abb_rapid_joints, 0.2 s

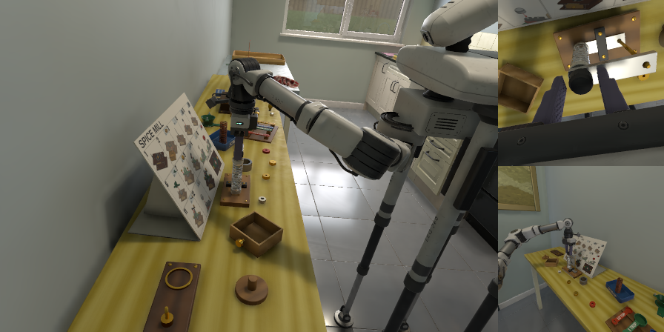R joints -63 107 72 99 70 104 137, 709 85 1018, 0 0 -100, 3 -100 0, 40. Torso joints 548. Camera 664 874 1402, 1 -88 -48, -99 -6 8
MoveAbsJ [-62.7,106.9,72.5,98.8,70.2,104.0,137.1], vmax, fine, tool0;
g_MoveTo 39.9;
Set_torso [547.6];

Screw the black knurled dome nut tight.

MoveAbsJ [-63.7,110.5,75.1,98.4,67.3,101.0,114.1], vmax, fine, tool0;
Set_torso [546.8];
